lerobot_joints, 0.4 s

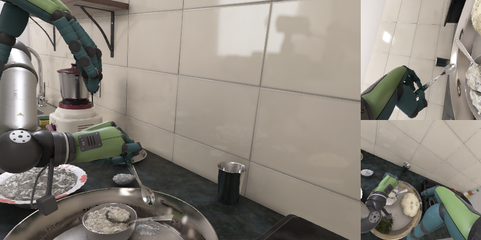R joints 101 51 -68 115 76 -97 59, 506 -199 328, 0 0 -100, 100 0 0, 96, tips 15 -12 123, 21 106 124, 4 106 125, -13 107 122, -28 104 102. L joints 93 -2 -116 84 16 -97 73, 654 -22 140, 60 62 -51, -79 33 -52, 2, tips 18 -33 107, 19 -58 108, 6 -44 68, -9 -41 61, -21 -40 55. Camera 539 -602 374, 37 90 -23, 93 -36 7
{"right_j1.pos": 101.2, "right_j2.pos": 51.3, "right_j3.pos": -68.4, "right_j4.pos": 114.6, "right_j5.pos": 75.9, "right_j6.pos": -97.3, "right_j7.pos": 59.4, "right_grip.pos": 100, "right_thumb_x.pos": 14.9, "right_thumb_y.pos": -12.0, "right_thumb_z.pos": 123.1, "right_index_x.pos": 21.1, "right_index_y.pos": 105.6, "right_index_z.pos": 124.2, "right_middle_x.pos": 3.9, "right_middle_y.pos": 106.3, "right_middle_z.pos": 125.3, "right_ring_x.pos": -12.6, "right_ring_y.pos": 106.7, "right_ring_z.pos": 121.6, "right_little_x.pos": -28.2, "right_little_y.pos": 104.3, "right_little_z.pos": 102.2, "left_j1.pos": 92.6, "left_j2.pos": -1.8, "left_j3.pos": -116.3, "left_j4.pos": 83.6, "left_j5.pos": 15.6, "left_j6.pos": -97.1, "left_j7.pos": 73.3, "left_grip.pos": 2, "left_thumb_x.pos": 17.6, "left_thumb_y.pos": -33.2, "left_thumb_z.pos": 106.7, "left_index_x.pos": 18.5, "left_index_y.pos": -57.5, "left_index_z.pos": 108.4, "left_middle_x.pos": 6.1, "left_middle_y.pos": -43.6, "left_middle_z.pos": 68.5, "left_ring_x.pos": -9.5, "left_ring_y.pos": -40.7, "left_ring_z.pos": 61.4, "left_little_x.pos": -21.0, "left_little_y.pos": -40.5, "left_little_z.pos": 55.0}

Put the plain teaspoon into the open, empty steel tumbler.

{"right_j1.pos": 101.2, "right_j2.pos": 51.3, "right_j3.pos": -68.4, "right_j4.pos": 114.6, "right_j5.pos": 75.9, "right_j6.pos": -97.2, "right_j7.pos": 59.4, "right_grip.pos": 100, "right_thumb_x.pos": 14.9, "right_thumb_y.pos": -12.0, "right_thumb_z.pos": 123.1, "right_index_x.pos": 21.1, "right_index_y.pos": 105.6, "right_index_z.pos": 124.3, "right_middle_x.pos": 3.9, "right_middle_y.pos": 106.3, "right_middle_z.pos": 125.3, "right_ring_x.pos": -12.6, "right_ring_y.pos": 106.7, "right_ring_z.pos": 121.6, "right_little_x.pos": -28.2, "right_little_y.pos": 104.3, "right_little_z.pos": 102.2, "left_j1.pos": 91.8, "left_j2.pos": -1.5, "left_j3.pos": -108.3, "left_j4.pos": 80.6, "left_j5.pos": 19.5, "left_j6.pos": -98.4, "left_j7.pos": 67.2, "left_grip.pos": 0, "left_thumb_x.pos": 17.9, "left_thumb_y.pos": -37.2, "left_thumb_z.pos": 104.6, "left_index_x.pos": 19.3, "left_index_y.pos": -52.8, "left_index_z.pos": 106.0, "left_middle_x.pos": 6.0, "left_middle_y.pos": -43.7, "left_middle_z.pos": 68.3, "left_ring_x.pos": -9.6, "left_ring_y.pos": -40.7, "left_ring_z.pos": 61.5, "left_little_x.pos": -20.7, "left_little_y.pos": -40.5, "left_little_z.pos": 55.0}
